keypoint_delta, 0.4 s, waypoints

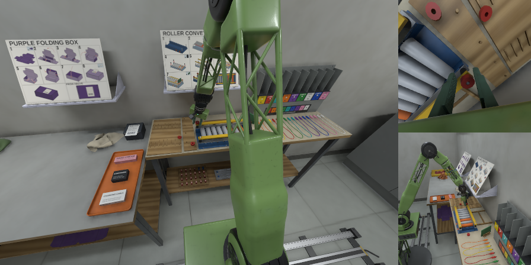R -15 552 707, -14 98 16, -92 -19 34, 36. Base. Camera 627, 0 66 75, 100 0 0

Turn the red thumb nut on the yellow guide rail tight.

R501501503501496526502505476 B500500499
